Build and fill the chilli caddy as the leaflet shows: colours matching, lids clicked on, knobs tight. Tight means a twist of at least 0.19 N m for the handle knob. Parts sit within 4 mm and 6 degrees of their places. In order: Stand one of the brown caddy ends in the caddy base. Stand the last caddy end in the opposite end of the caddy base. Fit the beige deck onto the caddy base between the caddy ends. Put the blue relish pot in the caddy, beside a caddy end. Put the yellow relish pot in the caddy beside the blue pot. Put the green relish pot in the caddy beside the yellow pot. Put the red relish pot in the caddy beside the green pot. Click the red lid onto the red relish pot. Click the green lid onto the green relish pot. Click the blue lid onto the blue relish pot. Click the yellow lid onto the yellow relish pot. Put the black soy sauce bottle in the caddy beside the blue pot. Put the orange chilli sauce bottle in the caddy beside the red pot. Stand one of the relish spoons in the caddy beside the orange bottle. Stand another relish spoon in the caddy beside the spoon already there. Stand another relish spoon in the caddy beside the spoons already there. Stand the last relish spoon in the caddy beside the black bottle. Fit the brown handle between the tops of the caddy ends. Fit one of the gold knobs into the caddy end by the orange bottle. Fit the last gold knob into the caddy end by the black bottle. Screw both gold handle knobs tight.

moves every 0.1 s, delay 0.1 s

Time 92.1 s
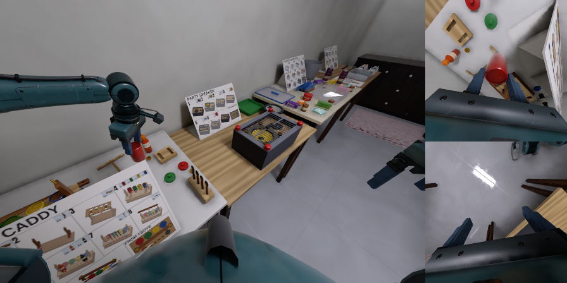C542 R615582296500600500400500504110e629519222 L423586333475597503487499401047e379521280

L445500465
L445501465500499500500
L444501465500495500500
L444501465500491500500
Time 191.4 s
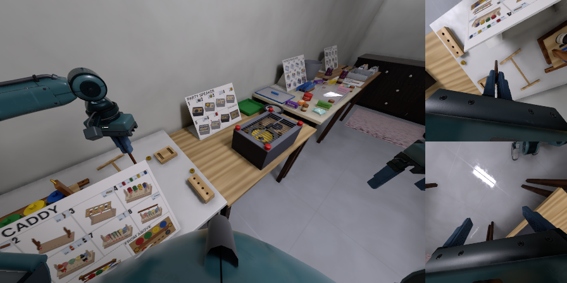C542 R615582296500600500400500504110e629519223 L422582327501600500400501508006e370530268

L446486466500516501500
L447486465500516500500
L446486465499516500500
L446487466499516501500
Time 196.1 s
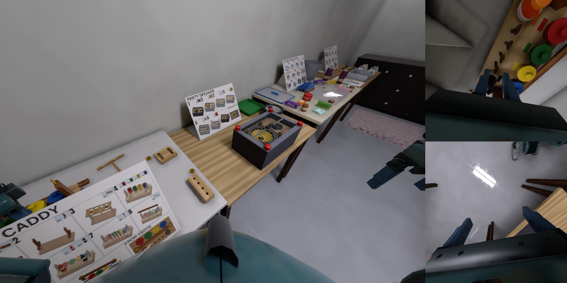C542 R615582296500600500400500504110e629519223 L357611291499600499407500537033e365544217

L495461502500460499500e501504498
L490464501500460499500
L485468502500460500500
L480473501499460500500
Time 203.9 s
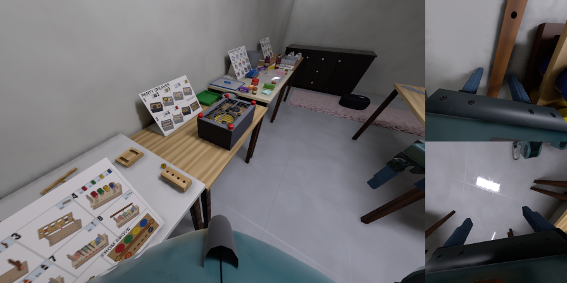C542 R615582296500600500400500504110e629519223 L307639281500600500582500443056e364545250

L500500499500500500460
L500500500500500500460
L500500500500500500463
hold
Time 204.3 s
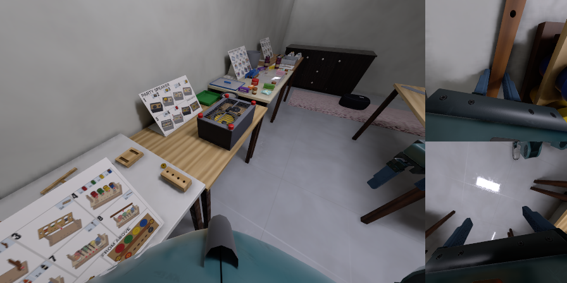C542 R615582296500600500400500504110e629519223 L307639281500600500582500443026e364545250

hold
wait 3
L501488500500499500500
L502473500500498500500
L505457499500495499500
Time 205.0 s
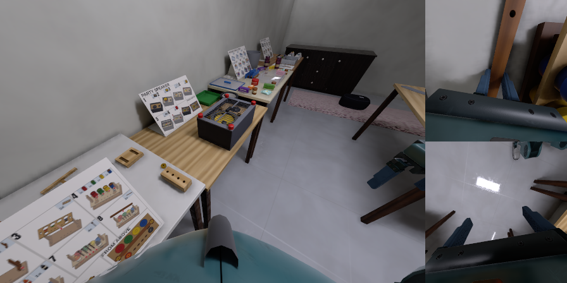C542 R616582296500600500400500504110e630519222 L308635281500600500583500444025e363542245

L509446499499492498500
Re500500500 L514441495499491499500e501491456
L518441491499491499500e503491456
L524444484500493500500
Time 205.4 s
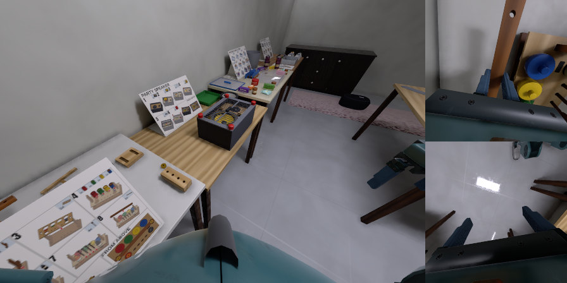C542 R616582296500600500400500504110e630519222 L312613280500600500588500453025e363538226

L528449479500496499500
L531454473
L532459471
L528468475
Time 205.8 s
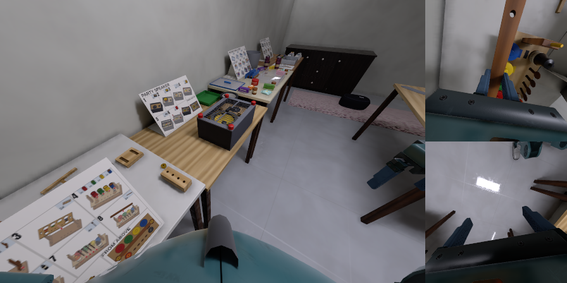C542 R615582296500600500400500504110e629519223 L323591270500600500591500458025e368535207

L520478483
L511490492
hold
L501500500
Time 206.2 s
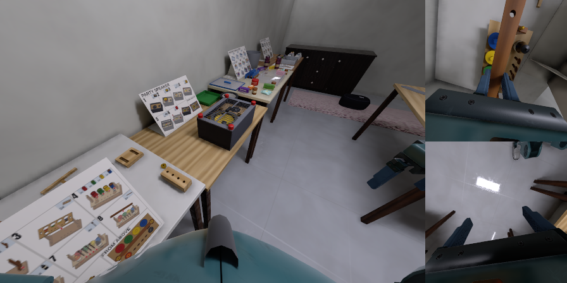C542 R615582296500600500400500504110e629519223 L330583264501600500591499458025e370534201

hold
hold
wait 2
L508503495
L515507490500500501500
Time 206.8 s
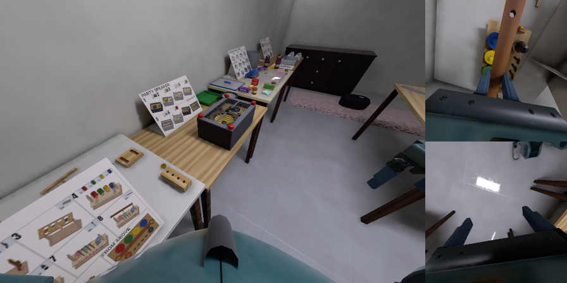C542 R615582296500600500400500504110e629519222 L330583264501600499591499458025e371534200

L516511489e510505482
L512514491
L506514495
L502514498
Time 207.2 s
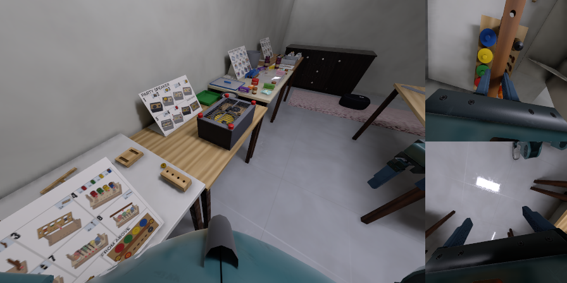C542 R615581296500600500400500504110e629519223 L336587260500600500591500458025e374535195

L501516500
L500517500
L500512500
hold
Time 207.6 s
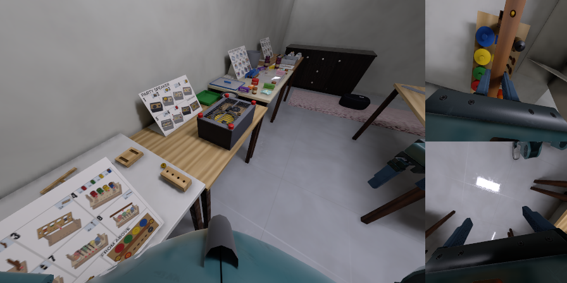C542 R616581296500600500400500504110e629519222 L337595259500600499591500458025e374536195

hold
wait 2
L500501500500500500523
hold
hold
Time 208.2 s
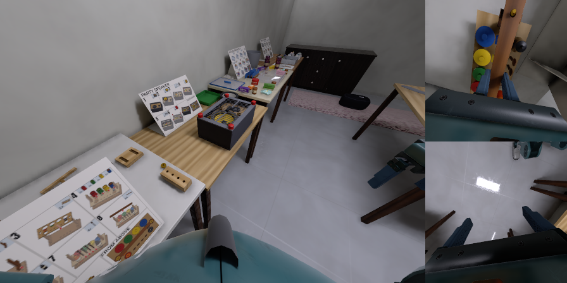C542 R615581296500600500400500504110e629519222 L337595259500600499591500458033e374536195

hold
hold
hold
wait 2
L501487503
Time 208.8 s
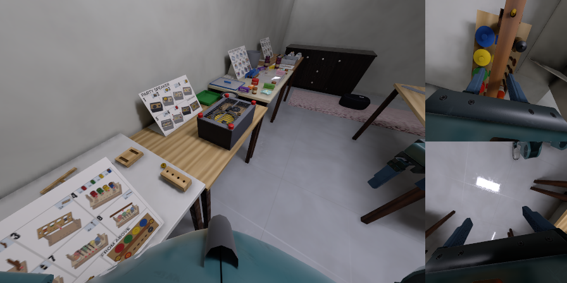C542 R615581296500600500400500504110e629519222 L337595259500600500591500458048e374536195

L503474509
L510469525e491499515
L516472541
L520483554500502500500
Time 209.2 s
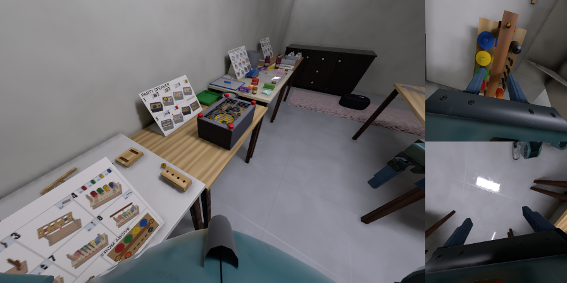C542 R615582296500600500400500504110e629519223 L339585267500600500591500458048e371535201

L523495559499503500500
L524505561500504500500
L523512561500505500500
L522520558500507500500
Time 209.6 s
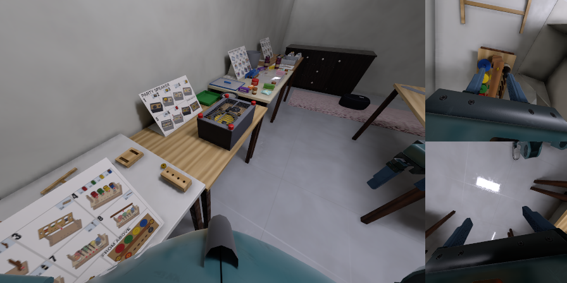C542 R615582296500600500400500504110e629519223 L349584291500600499588500453048e364535221

L522527556501508500500
L521533552501507500500
L520537551501507500500
L519538551500507500500
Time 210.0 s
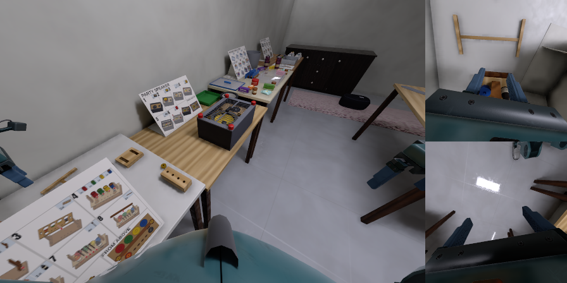C542 R615582296500600500400500504110e629519223 L359596314500600499583499444048e363538243

L519538551500507500500
L519537552501507501500
L518536552501506501500e519513553
L516535552
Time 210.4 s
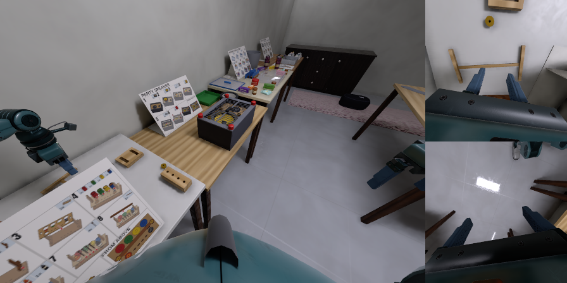C542 R615582296500600500400500504110e629519222 L367612336500600499577499436048e369544266

L514532551501502501500
L511528541
L507519529
L502509515
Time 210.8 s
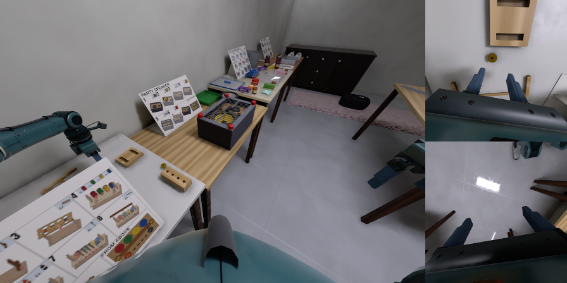C542 R615582296500600500400500504110e629519222 L373625355500600498575499434048e381551285

L500503505
hold
hold
hold
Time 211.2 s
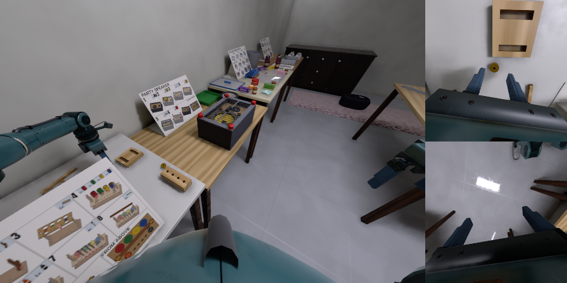C542 R616582296500600500400500504110e629519223 L374626357500600499575500434048e382551286

hold
hold
Le500492501
Le501488504
L499499501e502487504
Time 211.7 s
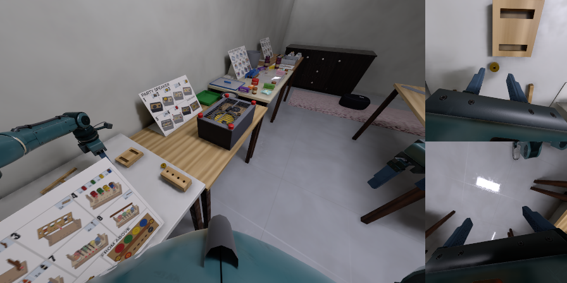C542 R615582296500600500400500504110e629519222 L374627357500600499575500434048e383549287

Le502490503
Le502490503
Le503488504
hold
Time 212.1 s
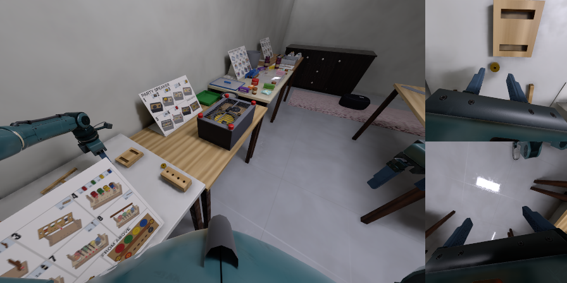C542 R615582296500600500400500504110e629519223 L374627357500600499575500434048e384545288

hold
L500500500
hold
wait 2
L499513501
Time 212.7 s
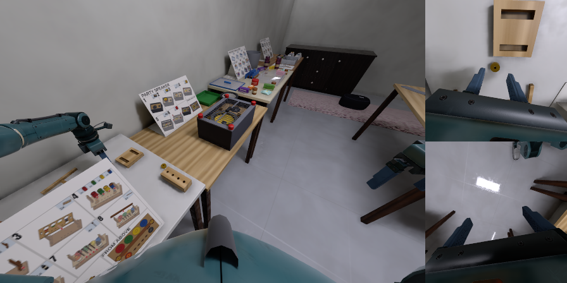C542 R615582296500600500400500504110e629519223 L374627357500600499575500434048e384544289

L498525501501499499500e508512507
L498529500
L499523500
L501513500
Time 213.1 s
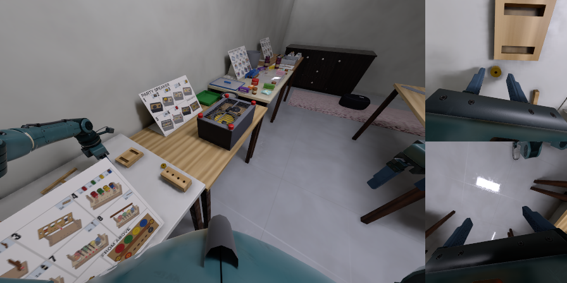C542 R615582296500600500400500504110e629519222 L373636358501600500576499435048e387550291

L500504501
hold
L500500500500500500460
L500500500500500500460
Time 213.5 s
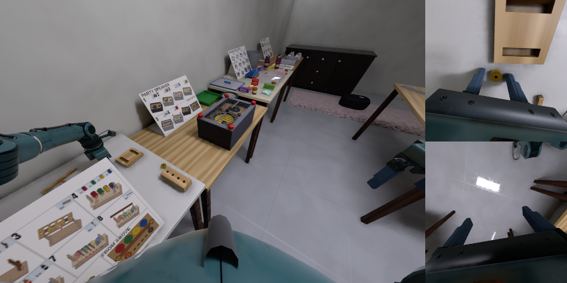C542 R615582296500600500400500504110e629519223 L373638358501600500576499435048e388550292

L500500500500500500460
L500500500500500500465
hold
hold
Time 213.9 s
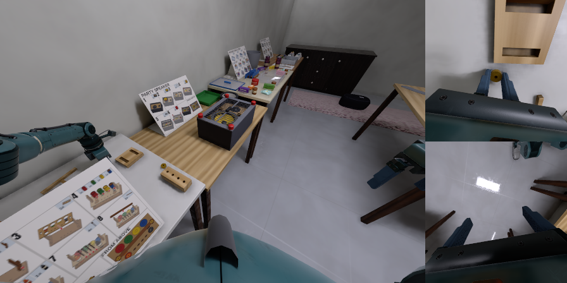C542 R615582296500600500400500504110e629519223 L373638358501600500576499435023e388550292

hold
hold
L502488500
L506475502
L517462506
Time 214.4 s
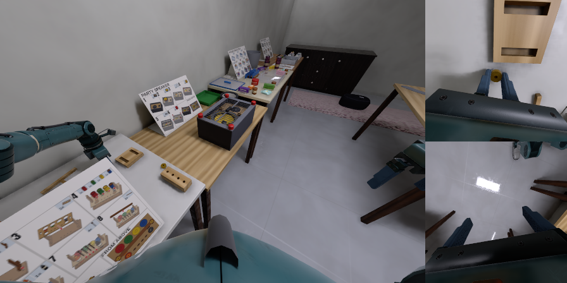C542 R616582296500600500400500504110e630519222 L374635358501600500576499435023e387549291

L529456509
L538456512
L543460513e508477507
L547463514e512479512
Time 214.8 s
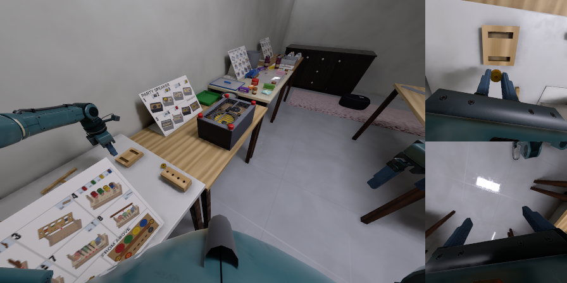C542 R615582296500600500400500504110e629519223 L386617362500600500576500435023e385539290

L549463515e516481515
L549465514e518483515
L550466514e521484516
L551468514e525486518
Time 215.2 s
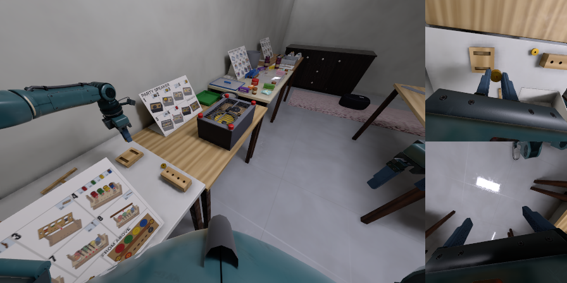C542 R615582296500600500400500504110e629519223 L410600369500600500576500435023e393529297

L552470515e529487518
L553472515500499500500e533488519
L553473516500498500500e537490518
L553474515500498500500e541491518
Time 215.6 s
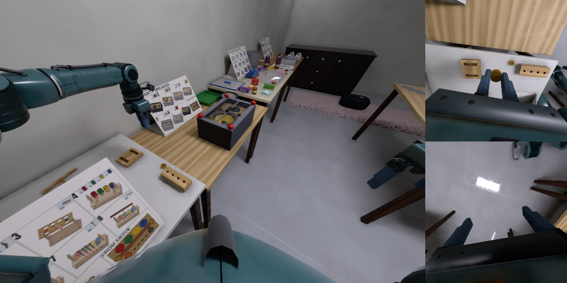C542 R615582296500600500400500504110e629519223 L432588375500600500577500436023e407524305

L550476514500498500500
L541481511
L528487508500499500500
L514493504
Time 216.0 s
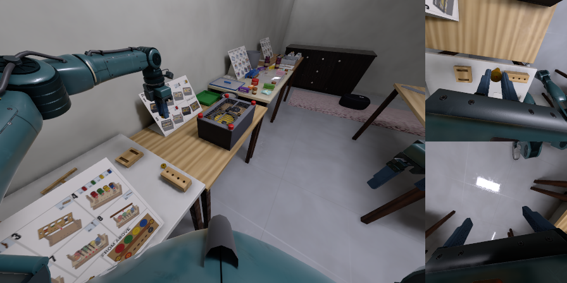C542 R615582296500600500400500504110e629519223 L448581379500600499578500438023e420522309

hold
L500500500
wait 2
B500500504
B501500511
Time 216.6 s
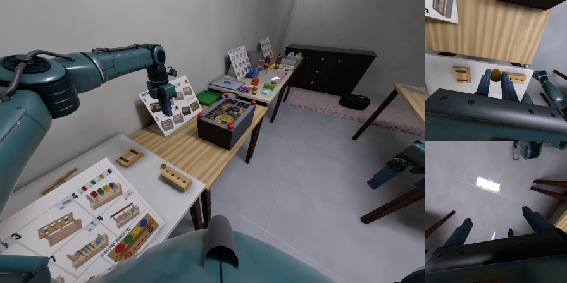C542 R615582296500600500400500504110e629519223 L451579380500600499578499438023e423522310

B501501520
B502501528
B502501535
B502501542
